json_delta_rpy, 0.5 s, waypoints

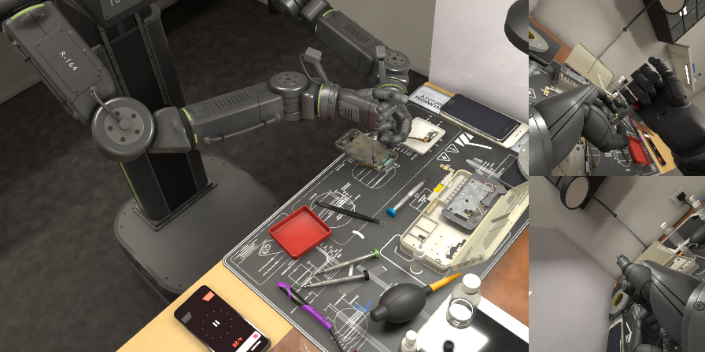R 560 185 163, 40 92 1, 92 -40 -1, 0, tips 46 84 65, 19 39 48, 4 38 45, -11 35 39, -24 37 54. L 539 128 86, 0 -100 0, -100 0 0, 12, tips 15 -22 91, 15 -57 92, 6 -37 62, -8 -34 55, -18 -33 50. Base. Camera 937 -415 763, -53 39 -75, 69 72 -11

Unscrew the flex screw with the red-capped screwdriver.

{"right": {"position": {"x": 0.0, "y": 0.1, "z": 0.2}, "rotation": {"roll": 0.1, "pitch": 0.0, "yaw": 0.0}, "index": {"index_x": 0.1, "index_y": 1.5, "index_z": -1.0}, "middle": {"middle_x": 0.0, "middle_y": 2.1, "middle_z": -0.4}, "ring": {"ring_x": -0.1, "ring_y": 1.3, "ring_z": -0.6}, "little": {"little_x": -1.0, "little_y": 0.6, "little_z": -0.2}}, "left": {"position": {"x": 0.5, "y": -1.4, "z": -0.3}, "rotation": {"roll": 0.0, "pitch": 0.1, "yaw": -0.1}, "grip": 0.06, "thumb": {"thumb_x": 0.0, "thumb_y": -5.0, "thumb_z": 0.0}, "index": {"index_x": 0.0, "index_y": 5.0, "index_z": 0.0}, "middle": {"middle_x": 0.0, "middle_y": 0.1, "middle_z": -0.7}, "ring": {"ring_x": 0.0, "ring_y": 0.0, "ring_z": -0.2}, "little": {"little_x": 0.4, "little_y": -0.3, "little_z": -0.3}}, "base": {"forward": -0.2, "left": -0.1, "turn_left": 0.0}}
